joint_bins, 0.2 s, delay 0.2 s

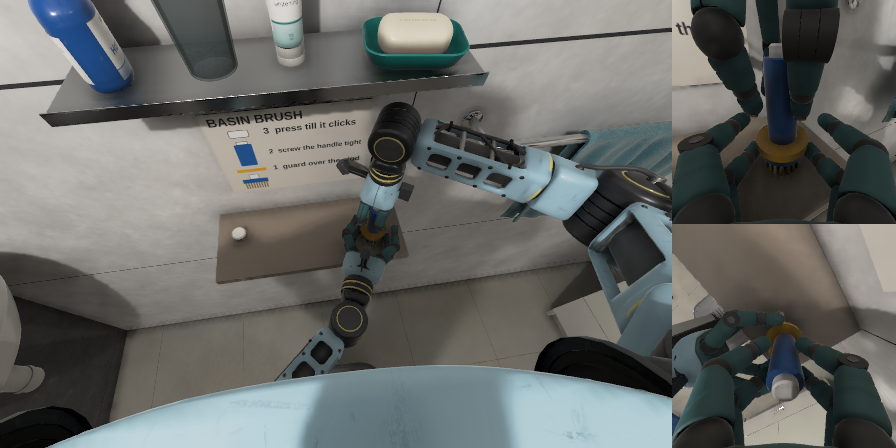R joints 59 40 -72 108 67 -94 96, 432 -132 992, 0 1 -100, 84 -54 0, 24, tips 19 -21 131, 19 19 131, -19 19 131, -19 -19 131. L joints -13 -7 -47 86 75 23 3, 423 -130 944, 91 -40 -13, -41 -91 0, 70, tips 19 43 131, 19 -43 132, -19 -32 134, -19 29 132. Torso joints 819. Base. Camera 119 -9 1504, 51 -6 -86, -12 -99 0

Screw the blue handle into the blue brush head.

128 128 128 128 128 128 128 82 128 122 128 128 134 128 128 134 128 128 121 128 128 128 128 128 128 128 128 160 128 128 128 128 128 128 128 124 129 128 131 128 128 128 128 128
